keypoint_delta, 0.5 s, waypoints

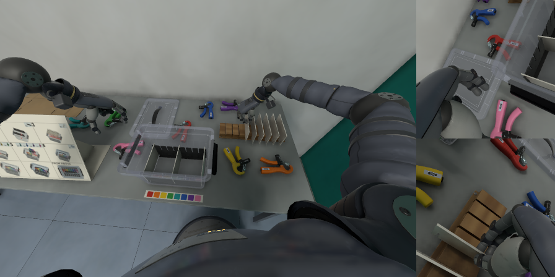R 199 529 497, 24 97 -2, -97 24 7, 0, tips 14 35 125, 20 47 120, 4 48 118, -10 40 66, -21 39 59. L -351 377 337, -12 98 -14, -61 -19 -77, 75, tips 15 -2 124, 24 -92 125, 6 -92 125, -10 -40 66, -21 -39 59. Base. Camera 622, 0 81 59, 100 0 0

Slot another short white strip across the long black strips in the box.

R404366415505498495497500495t503514495i500496499m500497499r500500500l500500500 L500500499502500505497499498t500499501i500500501m500500500r500500500l500500500 B500500500
